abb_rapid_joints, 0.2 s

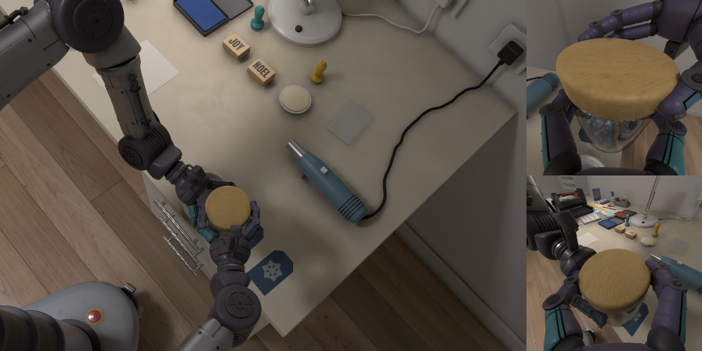R joints 85 -12 61 42 13 -40 -12, 380 196 184, -8 93 -35, 100 9 1, 63, tips 0 -37 97, 8 37 97, -8 37 97. L joints 109 52 14 112 -71 49 72, 381 197 142, 80 -54 -26, -56 -83 0, 62, tips 0 37 96, 8 -36 97, -8 -37 97. Torso joints 415. Camera 355 -37 902, 10 38 -92, 99 5 12
T_ROB_R: MoveAbsJ [84.7,-12.1,60.6,42.3,12.5,-39.8,-11.7], vmax, fine, tool0;
T_ROB_R: g_MoveTo 62.8;
T_ROB_R: Set_thumb [0.0,-37.4,96.6];
T_ROB_R: Set_index [7.6,36.5,97.2];
T_ROB_R: Set_middle [-7.6,36.9,97.1];
T_ROB_L: MoveAbsJ [108.7,52.4,14.5,112.3,-70.5,49.1,72.1], vmax, fine, tool0;
T_ROB_L: g_MoveTo 62.1;
T_ROB_L: Set_thumb [0.0,36.9,96.2];
T_ROB_L: Set_index [7.6,-36.3,96.9];
T_ROB_L: Set_middle [-7.6,-36.7,97.0];
Set_torso [415.4];

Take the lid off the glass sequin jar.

T_ROB_R: MoveAbsJ [85.5,-11.5,60.7,43.7,12.7,-39.2,-11.5], vmax, fine, tool0;
T_ROB_R: g_MoveTo 47.8;
T_ROB_R: Set_thumb [0.0,-2.5,88.7];
T_ROB_R: Set_index [7.6,8.8,93.2];
T_ROB_R: Set_middle [-7.6,8.2,93.1];
T_ROB_L: MoveAbsJ [108.8,52.4,14.4,112.4,-70.4,49.1,71.9], vmax, fine, tool0;
T_ROB_L: g_MoveTo 47.1;
T_ROB_L: Set_thumb [0.0,3.0,89.4];
T_ROB_L: Set_index [7.6,-7.3,92.9];
T_ROB_L: Set_middle [-7.6,-7.7,93.0];
